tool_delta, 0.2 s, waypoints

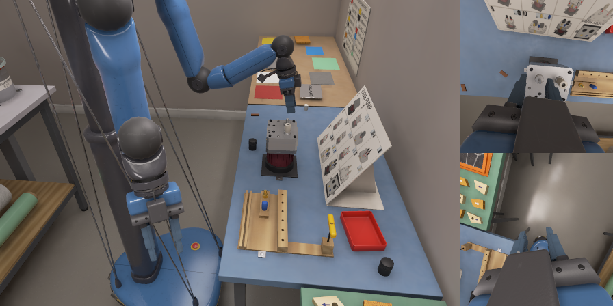R -139 525 413, 12 94 -33, -93 0 -36, 40. L 211 583 1088, 20 98 -5, -21 -1 -98, 40. Base. Camera 1650, -2 59 81, 100 3 0

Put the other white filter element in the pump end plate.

R510500479500507500500 L506448497504495485500 B500500500
